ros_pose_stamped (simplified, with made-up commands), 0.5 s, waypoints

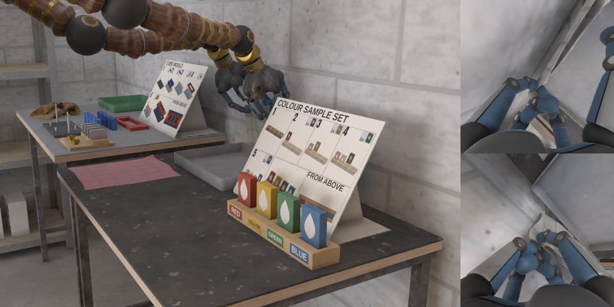R 993 44 184, 51 11 -85, -21 98 0, 0, tips 0 22 144, 11 0 178, 0 -23 104, -9 0 177. L 954 228 183, 51 10 -86, -2 -99 -13, 94, tips 0 139 161, 12 -1 178, 0 26 113, -8 2 177. Base. Camera 374 -1431 487, 28 92 -26, 96 -30 -1
right_pose: {position: {x: 0.9934, y: 0.0435, z: 0.1844}, orientation: {x: -0.101, y: 0.958, z: 0.029, w: 0.269}}
right_gripper: {position: 0.0000}
right_thumb: {thumb_x: 0.0000, thumb_y: 0.0225, thumb_z: 0.1437}
right_index: {index_x: 0.0111, index_y: 0.0001, index_z: 0.1783}
right_middle: {middle_x: 0.0000, middle_y: -0.0232, middle_z: 0.1038}
right_ring: {ring_x: -0.0090, ring_y: 0.0005, ring_z: 0.1775}
left_pose: {position: {x: 0.9541, y: 0.2277, z: 0.1832}, orientation: {x: -0.963, y: 0.028, z: -0.261, w: 0.059}}
left_gripper: {position: 0.0939}
left_thumb: {thumb_x: 0.0000, thumb_y: 0.1391, thumb_z: 0.1606}
left_index: {index_x: 0.0116, index_y: -0.0009, index_z: 0.1784}
left_middle: {middle_x: 0.0000, middle_y: 0.0256, middle_z: 0.1132}
left_ring: {ring_x: -0.0077, ring_y: 0.0016, ring_z: 0.1767}
base: {forward: 0.0000, left: 0.0000, turn_left: 0.000}

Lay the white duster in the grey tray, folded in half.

right_pose: {position: {x: 0.9918, y: 0.0418, z: 0.1843}, orientation: {x: -0.101, y: 0.958, z: 0.028, w: 0.269}}
right_thumb: {thumb_x: 0.0000, thumb_y: 0.0304, thumb_z: 0.1317}
right_index: {index_x: 0.0035, index_y: -0.0002, index_z: 0.1742}
right_middle: {middle_x: 0.0000, middle_y: -0.0245, middle_z: 0.1085}
right_ring: {ring_x: -0.0033, ring_y: -0.0004, ring_z: 0.1740}
left_pose: {position: {x: 0.9538, y: 0.2276, z: 0.1834}, orientation: {x: -0.963, y: 0.028, z: -0.262, w: 0.059}}
left_gripper: {position: 0.0941}
left_thumb: {thumb_x: 0.0000, thumb_y: 0.1385, thumb_z: 0.1612}
left_index: {index_x: 0.0039, index_y: 0.0002, index_z: 0.1739}
left_middle: {middle_x: 0.0000, middle_y: 0.0257, middle_z: 0.1140}
left_ring: {ring_x: -0.0031, ring_y: 0.0000, ring_z: 0.1741}
base: {forward: 0.0001, left: 0.0001, turn_left: 0.000}
